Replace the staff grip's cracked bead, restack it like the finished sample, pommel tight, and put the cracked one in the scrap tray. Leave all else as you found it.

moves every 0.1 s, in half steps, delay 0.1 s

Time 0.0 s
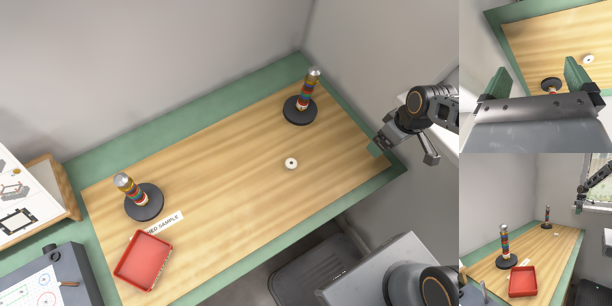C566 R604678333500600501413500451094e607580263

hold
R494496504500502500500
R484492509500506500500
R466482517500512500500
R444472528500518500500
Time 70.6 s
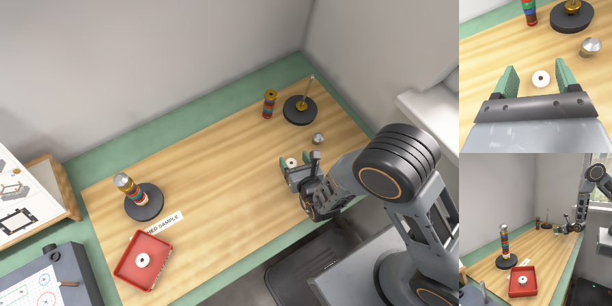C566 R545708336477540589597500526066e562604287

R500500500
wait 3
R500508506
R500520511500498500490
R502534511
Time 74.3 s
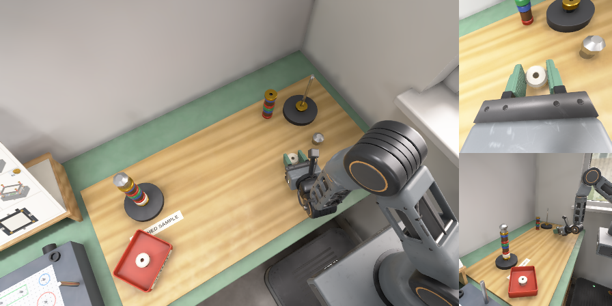C566 R546711341480540590597499522038e561609292

R518422565500530500500
R519422572500534500500
R520422570500534500500
R520420570502534501500
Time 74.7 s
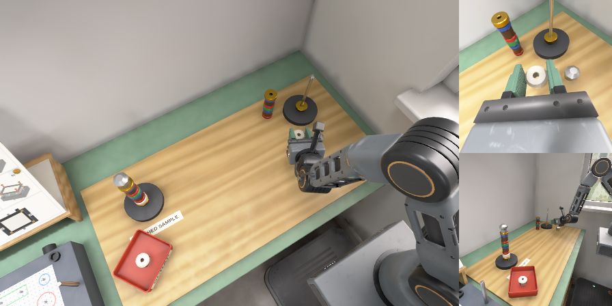C566 R550694354499540592600500501038e570597286

R520420570502534501500
R519422572500534500500
R520422570500534500500
R520428564500532500500
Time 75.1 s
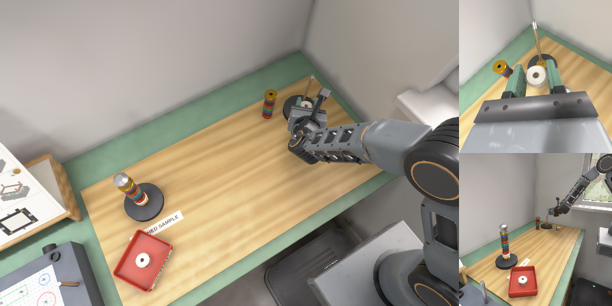C566 R554678369522540589597500476038e576592283

R517436556500528500500
R512454541500520500500
R508472524500512500500
R505488510
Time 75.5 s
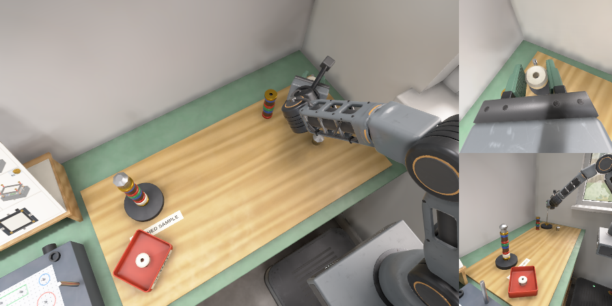C566 R557666380537540584591500459038e577592284

R501496503
hold
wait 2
R504500512
R508502524500502500500
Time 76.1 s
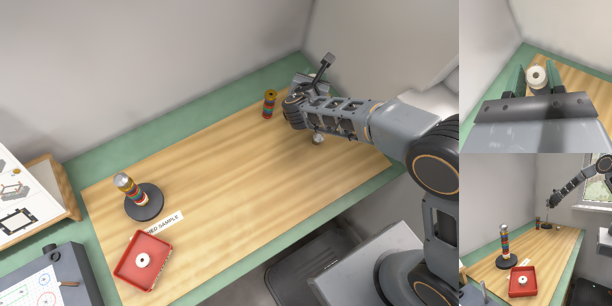C566 R558665381538540583591500458038e577592285

R513504539
R514504546503500499500
R513508537
R507516522
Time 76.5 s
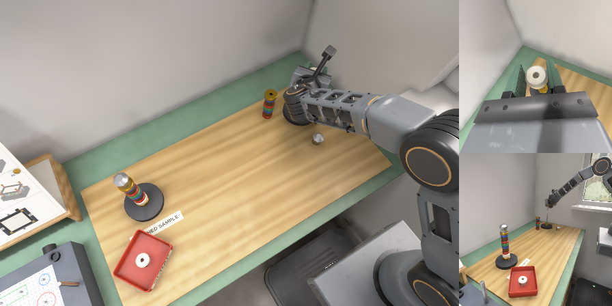C566 R560665388539539583591500458038e577595289

R501518509
R499514502
R500510500
R501508498
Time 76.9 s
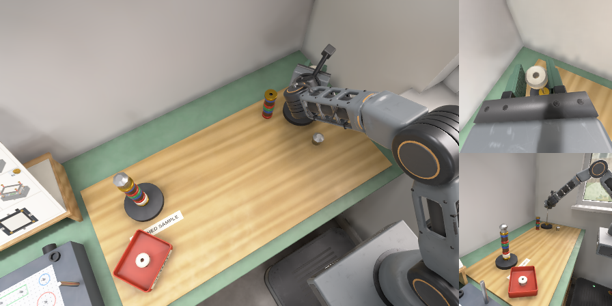C566 R561669391539539584591500458038e577598292

R500506500
hold
hold
hold
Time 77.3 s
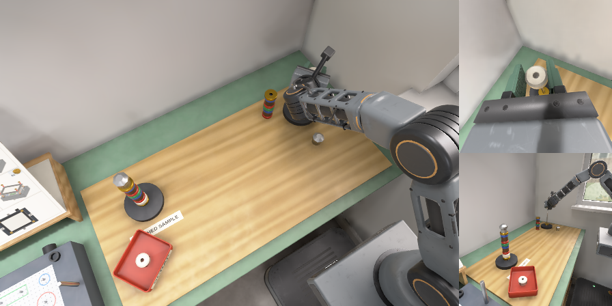C566 R561670391539539584591500458038e576598292

R500514500
R500532500
R500560500
R500584500
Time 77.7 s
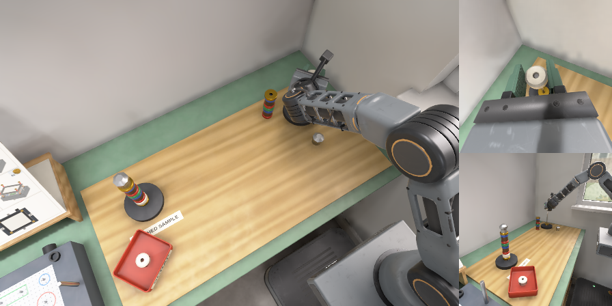C566 R561673391539539584591500458038e576600294

R499596502
R502600501
R500596500
R500592500
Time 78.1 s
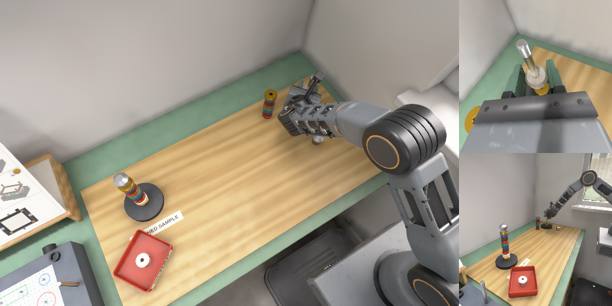C566 R561692391539539584591500458038e571610301

R500566500
R500544500
R500524500
R500516500
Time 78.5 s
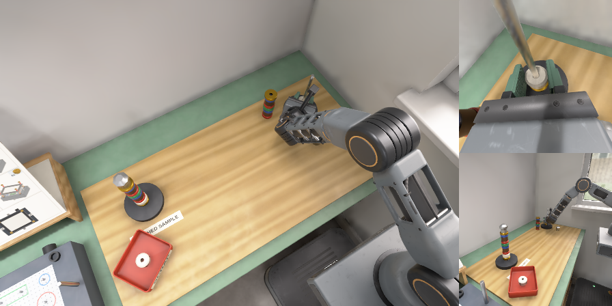C566 R561707391539539584591500458038e568620306

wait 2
R500502500500500500524
hold
R500500500
hold
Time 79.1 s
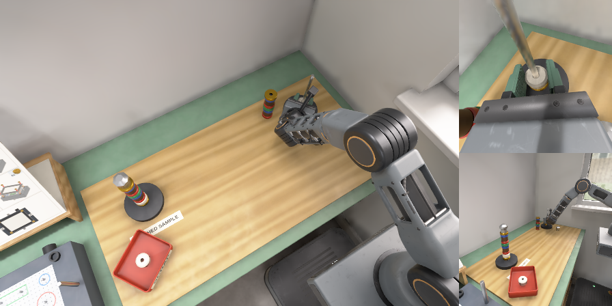C566 R561709391539539584591500458038e568621306

hold
hold
hold
hold
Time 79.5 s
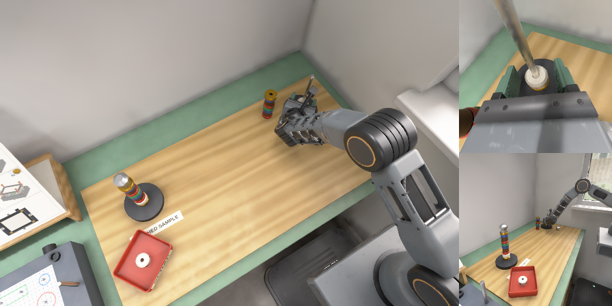C566 R561709391539539584591500458062e568621306

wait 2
R495498490
R489496474
R478494451
R468492432
R459494418
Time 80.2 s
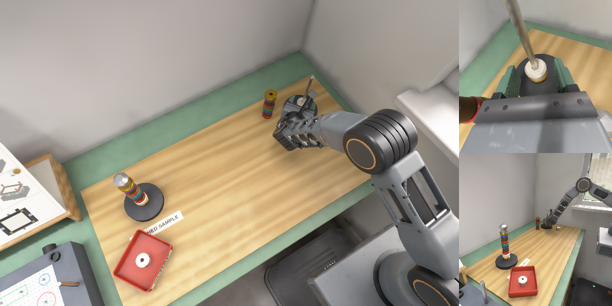C566 R558708386539539584591500458062e566619304

R450496414498502499500
R436498428498504499500
R421500450500504500500
R413510481
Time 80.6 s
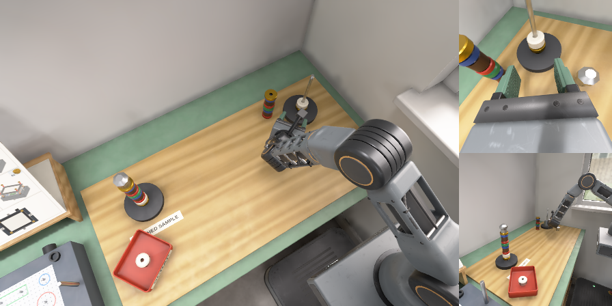C566 R550707370539539583590500457062e558615295

R415520508500502500500
R426530530498504499500
R439536541
R458530535
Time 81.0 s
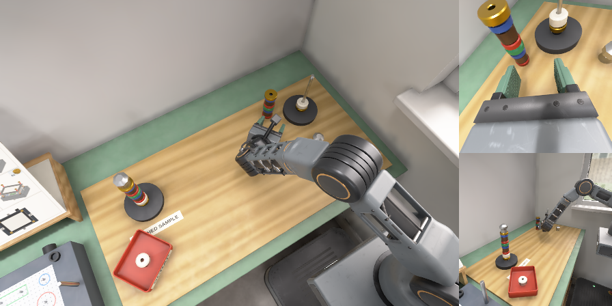C566 R532710368541539582589500455062e550625293

R477520526499500502500
R491508513
hold
R500500500
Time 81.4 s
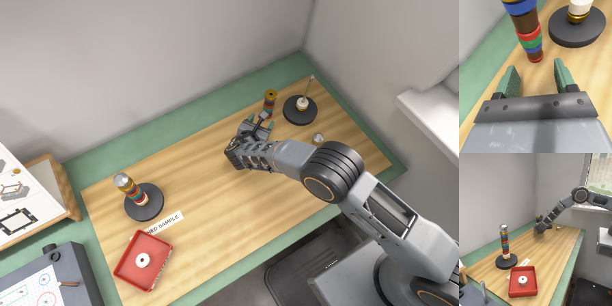C566 R524716374542540581589500454062e548634296

hold
hold
hold
R503504508
R509508516
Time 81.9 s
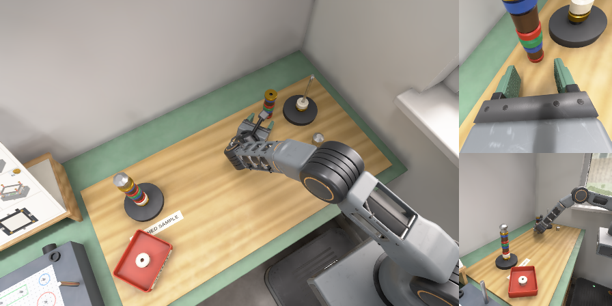C566 R524716374542540581589500454062e548634296

R516512530502500501500
R521512540
R524510544
R524506544500498500500
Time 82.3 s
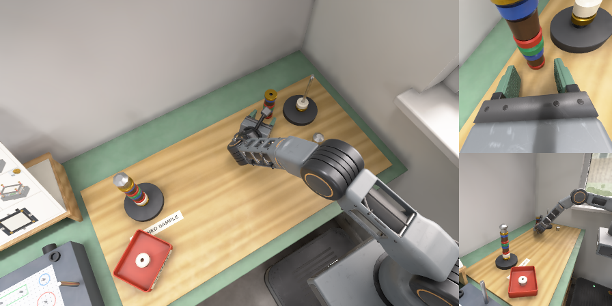C566 R527718380542540582589501454062e549638299

R519504535
R512502524
R505502510
hold
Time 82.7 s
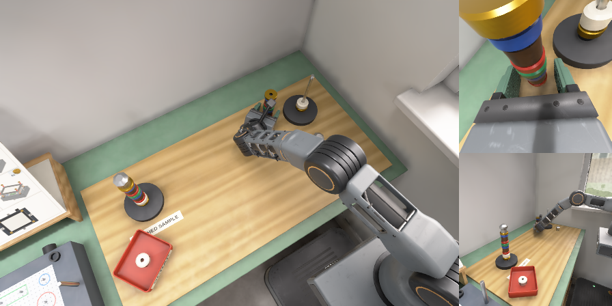C566 R531719387541540582589501455062e552640302

hold
R500500500500500500467
hold
hold
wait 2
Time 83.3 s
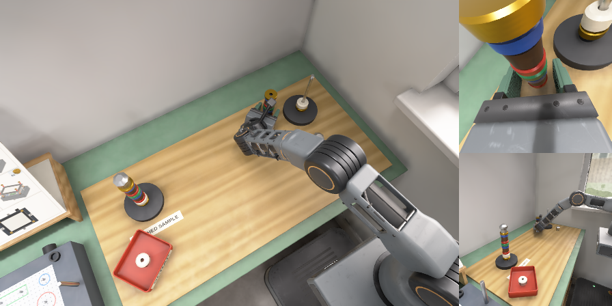C566 R531719388541540582589501455057e552640302

hold
hold
hold
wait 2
R500492500
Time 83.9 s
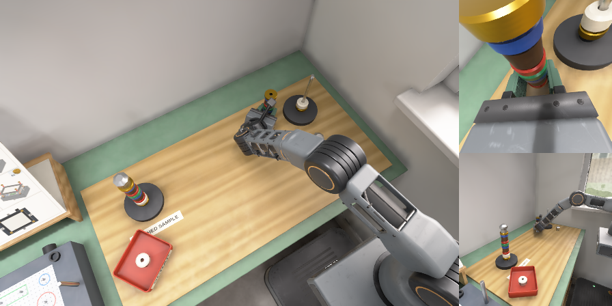C566 R531719388541540582589501455037e552640302

R502480501
R502460501
R504442501
R508424501
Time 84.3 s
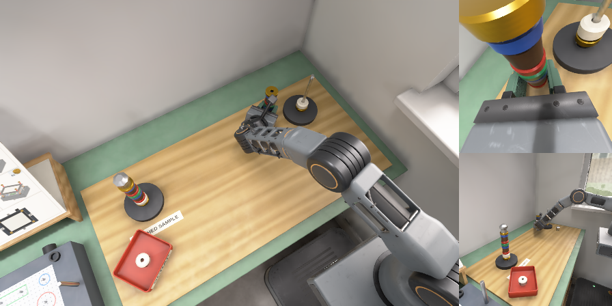C566 R531715388541540582589501455037e553637302

R513412501501500498500
R515406499
R517404500
R521404502500498500500
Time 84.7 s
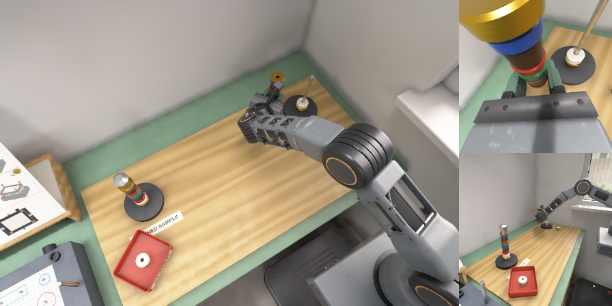C566 R534698388541539582589500455037e557623299

R525406503
R533410504
R539414504503500499500
R550422504503498499500
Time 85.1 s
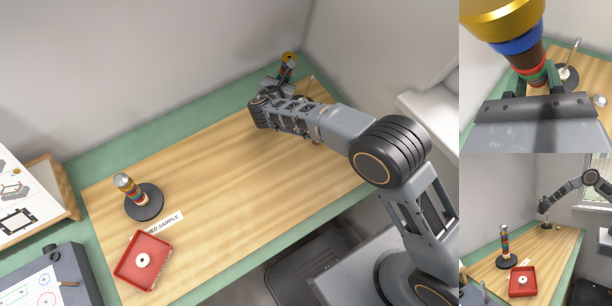C566 R539678389540539583590500456037e564609295

R561432504
R569452505
R568472507500500500500
R555494506
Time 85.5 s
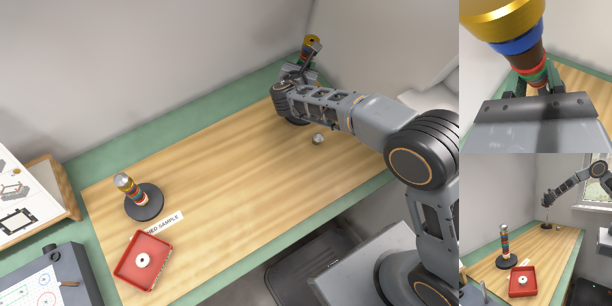C566 R553663390539538584590500457037e573599290

R540508502
R523516500
R509518499
R502512501
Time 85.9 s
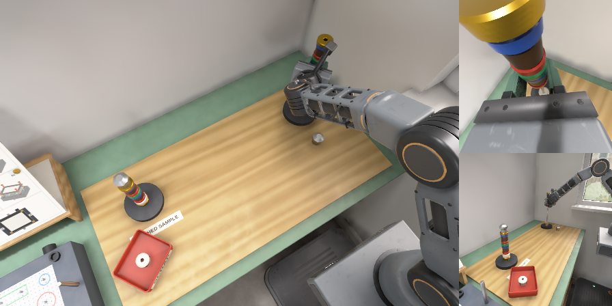C566 R560664391539538584590500457037e577596290

hold
hold
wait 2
R500504500502498501500
R500510500
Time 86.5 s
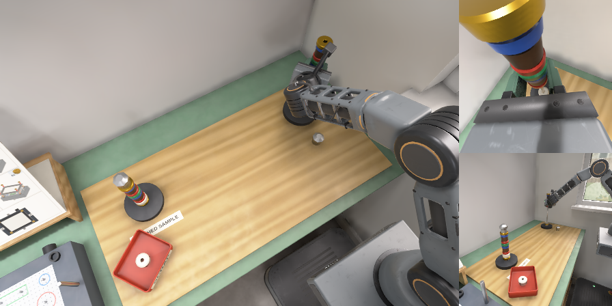C566 R561666391539538584590500457037e577597291

R500514500500498500500
R500514500
R500510500
R500508500
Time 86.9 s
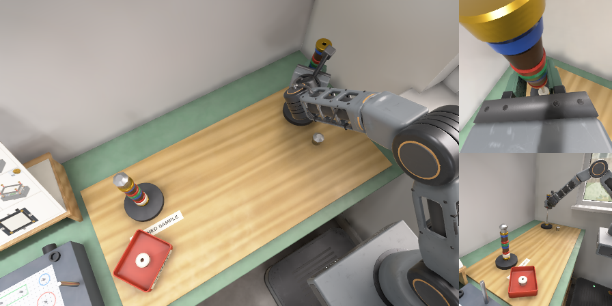C566 R561669391538538584591501459037e577598292

hold
hold
hold
R501506498
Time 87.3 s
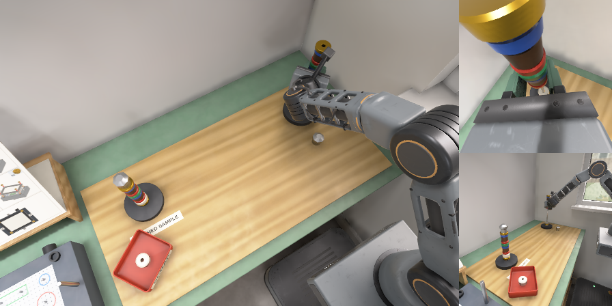C566 R561670391538538584591501459037e576598292

R501518498
R500534500
R500544500
R498550499
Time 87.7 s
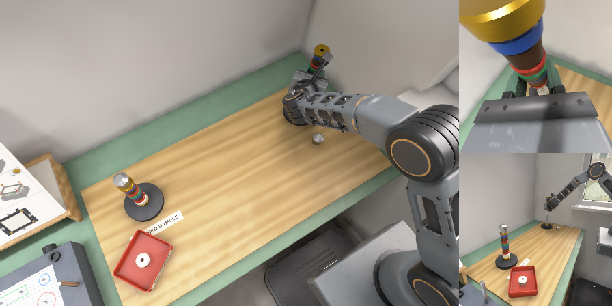C566 R561674391538538584591501458037e575600294

R500550500
R500552500
R500552500
R500552500
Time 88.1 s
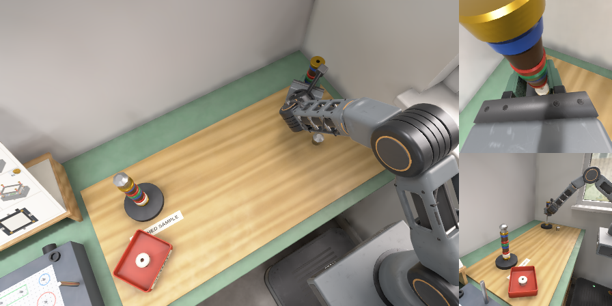C566 R561686391538538584591501458037e573606298

R498552499
R498552499
R498548499
R500538500
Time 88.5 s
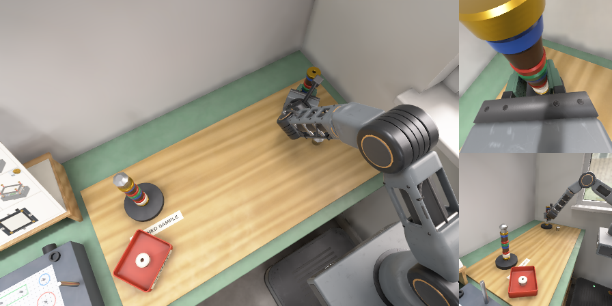C566 R561697391538538584591501458037e570613302

R500526500
R500516500
R500510500
R500506500
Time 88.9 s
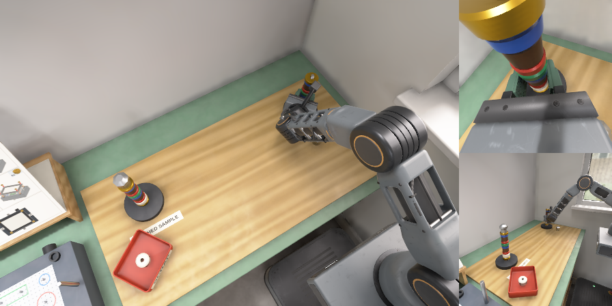C566 R561703391538538584591501458037e569617305

hold
hold
R500500500500500500525
hold
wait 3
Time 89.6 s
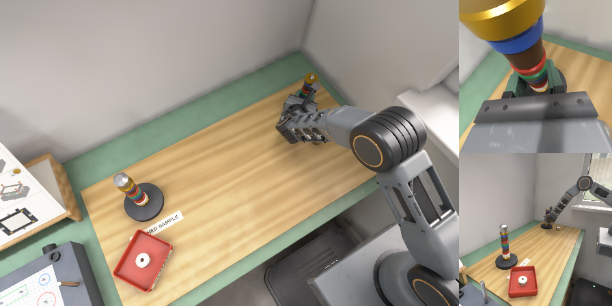C566 R561703391538538584591501458037e569617305

hold
hold
hold
R495498490
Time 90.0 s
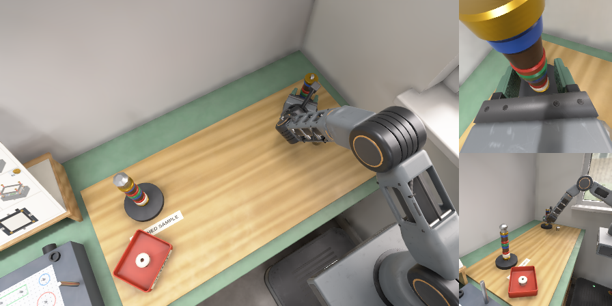C566 R561703391538538584591501458062e569617305

R488496476
R480494458
R478492446
R484496447492500505500
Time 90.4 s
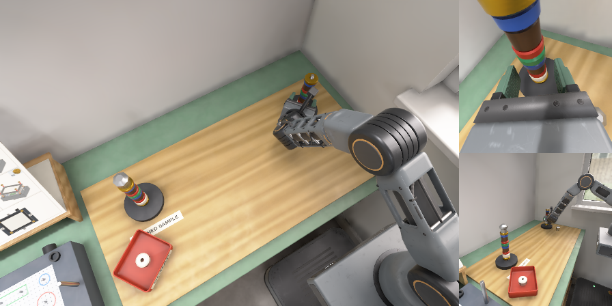C566 R558702385538538584591501459062e567615302

R496500454481500510500
R512504464466500515500
R524508466456502519500
R529510468451502522500
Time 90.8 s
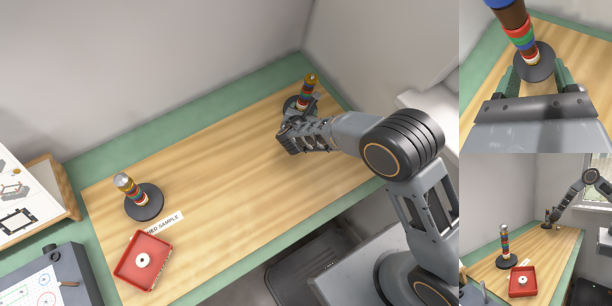C566 R558703375534555576591501459062e568608297

R529512468448502523500
R527512468450502524500
R526510467450500524500
R523510468453500523500
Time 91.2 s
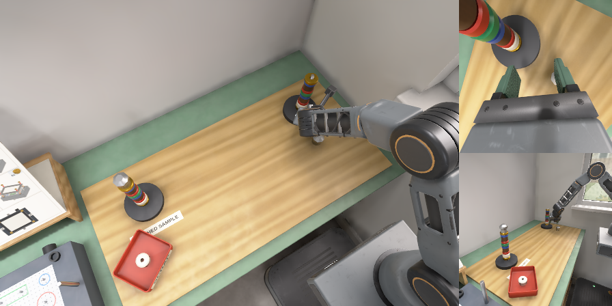C566 R564705368523583550590501457062e578600295

R522512470453500523500
R523514468450500524500
R521516467450500524500
R513512471460500519500
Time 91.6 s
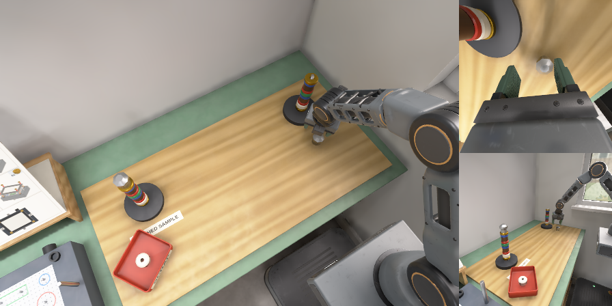C566 R569707362508598518590501457062e585598296

R508508479473500515500
R504504489484500509500
hold
hold
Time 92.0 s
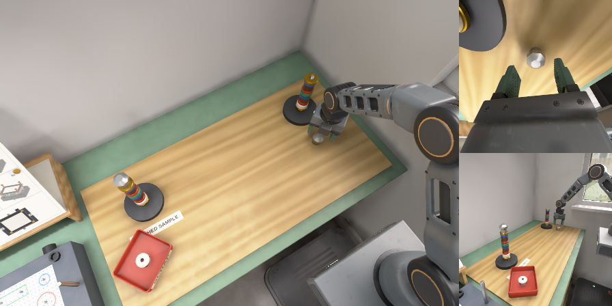C566 R571709359499600501590501456062e589600300

hold
hold
R500512500
R501526498501500498492
R501544498
